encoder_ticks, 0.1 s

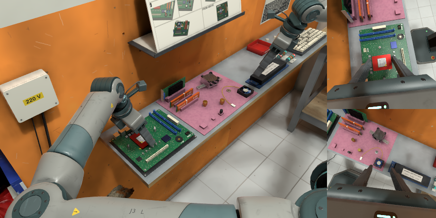R joints 82 75 -72 133 -98 84 42, 500 -360 981, 33 9 -94, 26 -96 0, 67. L joints 78 42 -80 100 -87 75 -34, 618 142 885, 0 -37 -93, -100 0 0, 79. Torso joints 665. Base. Camera 122 486 1533, 56 -50 -66, -68 -73 -2
2977,2907,1233,3566,932,3006,2530,67,2931,2524,1139,3186,1056,2903,1660,79,665,0,0,2048

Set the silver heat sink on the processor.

2974,2906,1233,3566,928,3001,2538,67,2931,2523,1139,3183,1059,2905,1657,86,665,0,0,2048
